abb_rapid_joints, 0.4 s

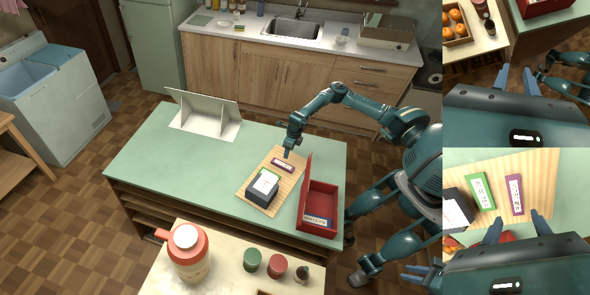R joints 103 54 -102 83 -82 90 -103, 516 -342 993, -1 1 -100, -75 -66 0, 60. L joints 83 88 -75 120 -67 68 -35, 394 287 1027, 24 -51 -83, -91 -42 0, 30. Torso joints 388. Base. Camera 1062 375 1945, -18 -65 -74, -96 28 -1
T_ROB_R: MoveAbsJ [102.5,54.1,-101.7,83.3,-82.1,89.5,-102.8], vmax, fine, tool0;
T_ROB_R: g_MoveTo 59.5;
T_ROB_L: MoveAbsJ [82.6,87.6,-75.2,120.1,-67.5,67.7,-35.2], vmax, fine, tool0;
T_ROB_L: g_MoveTo 30.0;
Set_torso [387.5];
Set_base [0.0,0.0,0.0];

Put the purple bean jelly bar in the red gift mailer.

T_ROB_R: MoveAbsJ [99.7,49.9,-101.5,73.6,-82.7,87.3,-107.0], vmax, fine, tool0;
T_ROB_R: g_MoveTo 55.2;
T_ROB_L: MoveAbsJ [82.6,87.6,-75.2,120.1,-67.4,67.7,-35.3], vmax, fine, tool0;
Set_base [-0.1,-0.2,0.0];
